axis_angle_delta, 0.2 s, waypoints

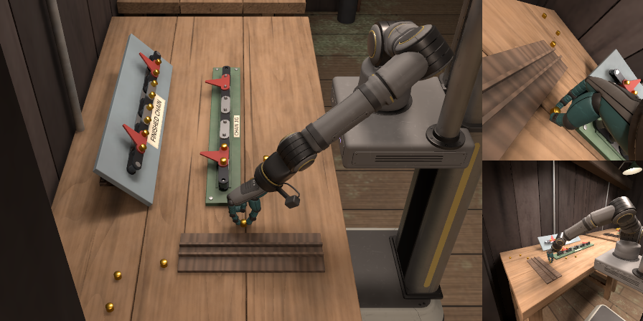R 417 362 16, 0 0 -100, 100 1 0, 4, tips 13 26 104, 13 49 106, 5 37 57. Base. Camera 425 1235 984, 0 -74 -67, -100 0 0

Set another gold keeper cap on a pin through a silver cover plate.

position: 0.3 -1.7 4.1; gripper: 0.0; thumb: 0.1 0.8 -0.2; index: 0.1 -0.8 -0.2; middle: 0.0 0.0 -0.2
